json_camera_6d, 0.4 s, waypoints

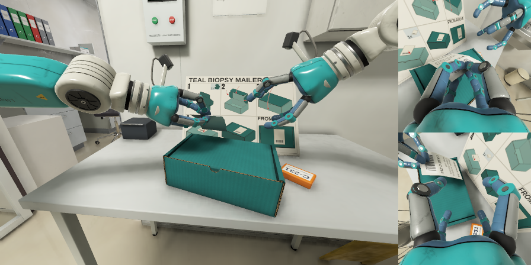R 157 -58 330, -60 44 67, 80 40 46, 85, tips 0 -49 123, 49 0 123, 0 49 123, -49 0 123. L 12 -38 321, 87 17 46, 44 -70 -56, 0, tips 0 7 122, 7 0 123, 0 -6 123, -7 0 123. Base. Head 6 21. Camera 1050, 0 -94 -35
{"right": {"position": [0.157, -0.058, 0.330], "rotation": [0.068, -0.806, 0.588, 0.796, 0.400, 0.455], "gripper": 0.085, "thumb": [0.000, -0.049, 0.123], "index": [0.049, 0.000, 0.123], "middle": [0.000, 0.049, 0.123], "ring": [-0.049, 0.000, 0.123]}, "left": {"position": [0.012, -0.038, 0.321], "rotation": [-0.223, -0.693, 0.686, 0.438, -0.700, -0.564], "gripper": 0.000, "thumb": [0.000, 0.007, 0.122], "index": [0.007, 0.000, 0.123], "middle": [0.000, -0.006, 0.123], "ring": [-0.007, 0.000, 0.123]}, "base": [0.000, 0.000, 0.000], "head": [0.097, 0.358]}

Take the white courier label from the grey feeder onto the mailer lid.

{"right": {"position": [0.157, -0.058, 0.330], "rotation": [0.068, -0.806, 0.588, 0.795, 0.400, 0.456], "gripper": 0.085, "thumb": [0.000, -0.049, 0.123], "index": [0.049, 0.000, 0.123], "middle": [0.000, 0.048, 0.123], "ring": [-0.049, 0.000, 0.124]}, "left": {"position": [0.053, -0.026, 0.290], "rotation": [-0.193, -0.697, 0.691, 0.427, -0.694, -0.580], "gripper": 0.000, "thumb": [0.000, 0.002, 0.119], "index": [-0.003, 0.000, 0.117], "middle": [0.000, 0.007, 0.115], "ring": [0.004, 0.000, 0.117]}, "base": [0.000, 0.000, 0.000], "head": [0.107, 0.361]}
